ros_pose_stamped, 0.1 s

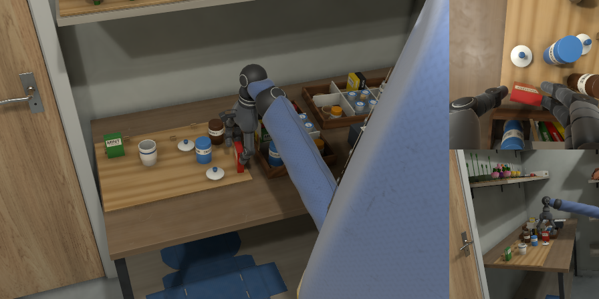R 675 -422 86, 14 7 -99, 83 -55 8, 61, tips 0 -43 177, 15 41 178, -15 41 178. Base. Camera 2 521 1021, 48 -62 -63, -80 -60 -2
pose: {position: {x: 0.6752, y: -0.4219, z: 0.0863}, orientation: {x: 0.877, y: 0.474, z: 0.080, w: 0.004}}
gripper: {position: 0.0611}
thumb: {thumb_x: 0.0000, thumb_y: -0.0425, thumb_z: 0.1765}
index: {index_x: 0.0152, index_y: 0.0411, index_z: 0.1781}
middle: {middle_x: -0.0152, middle_y: 0.0411, middle_z: 0.1780}
base: {forward: 0.0000, left: 0.0000, turn_left: 0.000}

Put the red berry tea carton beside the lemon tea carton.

pose: {position: {x: 0.6751, y: -0.4219, z: 0.0863}, orientation: {x: 0.877, y: 0.474, z: 0.080, w: 0.004}}
gripper: {position: 0.0558}
thumb: {thumb_x: 0.0000, thumb_y: -0.0385, thumb_z: 0.1765}
index: {index_x: 0.0152, index_y: 0.0371, index_z: 0.1781}
middle: {middle_x: -0.0152, middle_y: 0.0371, middle_z: 0.1780}
base: {forward: -0.0002, left: -0.0001, turn_left: 0.000}
